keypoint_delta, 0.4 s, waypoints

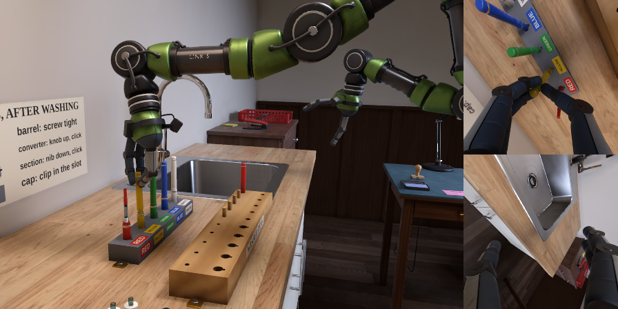R 304 164 1341, -56 70 45, -54 -72 44, 126, tips 0 -75 146, 12 74 147, -12 74 147. L -186 221 809, -16 96 22, 59 27 -76, 0, tips 0 8 144, 12 -7 146, -12 -10 147. Base. Camera 365, 0 20 98, 100 -2 0

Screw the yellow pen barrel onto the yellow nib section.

R500500500500500500500500500i500500500m500500500 L462500498548500503589500507t500491497i500508497m500509496 B500500500
